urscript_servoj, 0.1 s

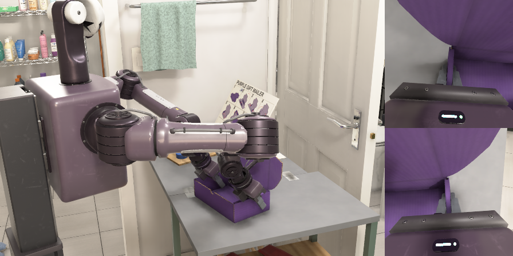R joints 89 33 -113 101 -50 -37 149, 562 -110 32, 57 1 -82, 3 -100 1, 9. L joints 86 32 -112 100 -52 -38 153, 556 109 19, 56 1 -83, 3 -100 0, 10. Torso joints 718. Base. Camera -248 -1076 716, 48 82 -32, 85 -52 -4
servoj([1.5477, 0.5756, -1.9674, 1.7631, -0.8805, -0.6408, 2.6038]) # right
rq_move(235) # right
servoj([1.5088, 0.5567, -1.9520, 1.7434, -0.9090, -0.6626, 2.6680]) # left
rq_move(233) # left
set_torso([0.718])
set_base([0.000, 0.000, 0.0000])

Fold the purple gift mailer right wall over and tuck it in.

servoj([1.5201, 0.5639, -1.9865, 1.7377, -0.8277, -0.6485, 2.5710]) # right
rq_move(242) # right
servoj([1.4977, 0.5550, -1.9688, 1.7398, -0.8766, -0.6888, 2.6563]) # left
rq_move(235) # left
set_torso([0.717])
set_base([0.000, 0.000, 0.0001])
